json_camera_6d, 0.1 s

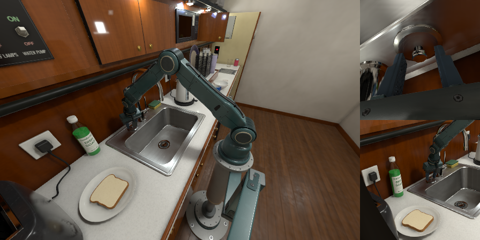R -309 31 769, -26 57 78, -73 41 -54, 40. Camera 695, 0 -79 -61
{"arm": {"position": [-0.309, 0.031, 0.769], "rotation": [0.631, 0.711, -0.312, -0.733, 0.413, -0.541], "gripper": 0.040}}

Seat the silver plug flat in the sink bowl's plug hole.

{"arm": {"position": [-0.309, 0.031, 0.770], "rotation": [0.631, 0.711, -0.311, -0.733, 0.413, -0.541], "gripper": 0.000}}
